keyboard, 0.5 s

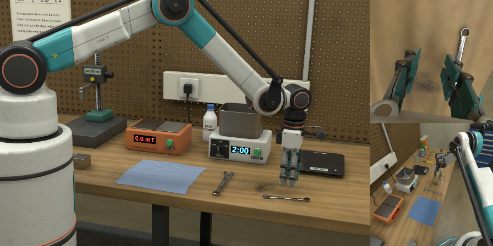R 335 566 1407, 0 100 0, -37 0 -93, 46. Camera 617, 1 27 96, 100 -2 0

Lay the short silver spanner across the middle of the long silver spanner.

> a19 s51 q9
